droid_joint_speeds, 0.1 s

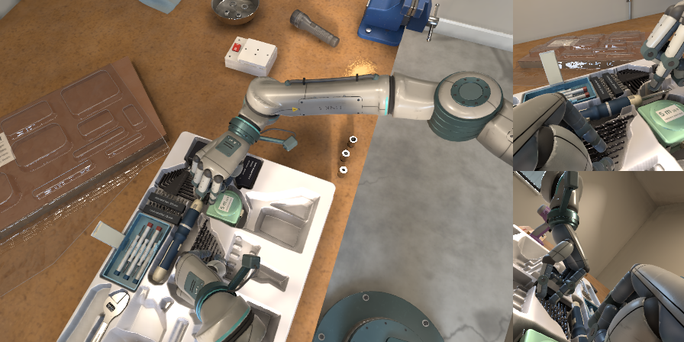R joints 85 23 77 48 14 -70 -78, 655 10 117, 5 59 -81, 4 81 59, 0, tips 22 45 80, 18 50 119, 6 37 87, -8 32 78, -19 32 71. L joints 125 38 34 108 -122 -26 127, 598 97 76, 7 -48 -88, -98 -20 3, 0, tips 15 -37 122, 16 -60 122, 6 -36 87, -9 -31 78, -18 -32 70. Torso joints 765. Camera 440 162 738, 25 -36 -90, -84 -54 -2

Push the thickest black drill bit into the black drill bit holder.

[0.00, -0.01, 0.00, -0.02, 0.00, -0.01, 0.00, 1.00, 0.000, 0.000, 0.000, 0.000, 0.000, 0.000, 0.000, 0.000, 0.000, 0.000, 0.000, 0.000, 0.000, 0.000, 0.000, -0.05, 0.00, 0.02, -0.03, -0.03, 0.00, 0.02, 1.00, 0.000, 0.000, 0.000, 0.000, 0.000, 0.000, 0.000, 0.000, 0.000, 0.000, 0.000, 0.000, 0.000, 0.000, 0.000, 0.000]
